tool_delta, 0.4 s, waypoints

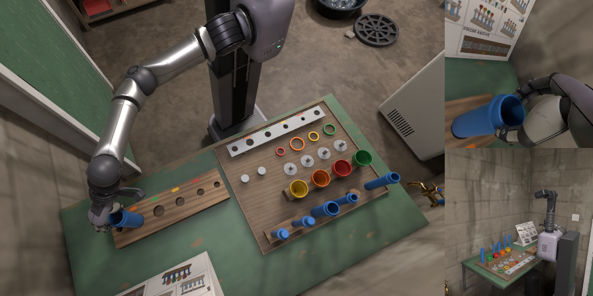R -326 670 51, 0 100 0, -55 0 -83, 38, tips 13 13 105, 20 64 105, 6 63 105, -8 37 47. Base. Camera 869, -3 93 36, 100 3 0

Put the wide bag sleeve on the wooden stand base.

R498501511500500499485t501522495i499488498m500490497r500500500 B500500500
